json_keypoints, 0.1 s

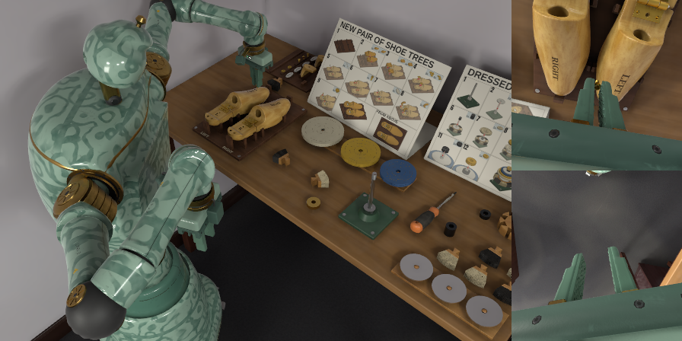R 325 -249 1118, 0 -1 -100, 21 98 -1, 30. L 327 503 981, 1 0 -100, -80 59 -1, 8. Base. Camera 569 -892 1982, -13 70 -71, 99 13 -6
{"right": {"points": [325.1, -247.9, 1238.3, 319.3, -272.9, 1118.4, 330.0, -224.2, 1118.2]}, "left": {"points": [326.3, 503.2, 1100.6, 316.3, 511.4, 980.5, 338.7, 494.8, 980.7]}, "base": [0.0, 0.0, 0.000]}

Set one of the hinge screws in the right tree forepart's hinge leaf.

{"right": {"points": [324.9, -248.1, 1238.3, 319.2, -273.0, 1118.4, 329.9, -224.2, 1118.2]}, "left": {"points": [326.2, 451.9, 1105.8, 318.9, 456.7, 985.7, 335.0, 444.8, 985.9]}, "base": [-0.2, -0.1, 0.000]}
